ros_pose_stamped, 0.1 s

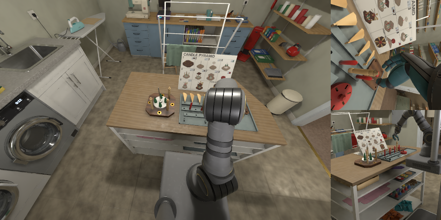R 531 -181 164, -7 -49 -87, 99 -16 0, 32, tips 13 17 104, 20 62 106, 5 62 105. Base. Camera 12 167 709, 58 6 -81, 11 -99 0
pose: {position: {x: 0.5306, y: -0.1809, z: 0.1643}, orientation: {x: 0.736, y: 0.628, z: -0.192, w: 0.166}}
gripper: {position: 0.0319}
thumb: {thumb_x: 0.0130, thumb_y: 0.0174, thumb_z: 0.1041}
index: {index_x: 0.0199, index_y: 0.0618, index_z: 0.1055}
middle: {middle_x: 0.0049, middle_y: 0.0619, middle_z: 0.1051}
base: {forward: 0.0000, left: 0.0000, turn_left: 0.000}

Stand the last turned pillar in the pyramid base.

pose: {position: {x: 0.5308, y: -0.1845, z: 0.1586}, orientation: {x: 0.736, y: 0.626, z: -0.193, w: 0.167}}
thumb: {thumb_x: 0.0132, thumb_y: 0.0164, thumb_z: 0.1043}
index: {index_x: 0.0199, index_y: 0.0619, index_z: 0.1055}
middle: {middle_x: 0.0049, middle_y: 0.0615, middle_z: 0.1053}
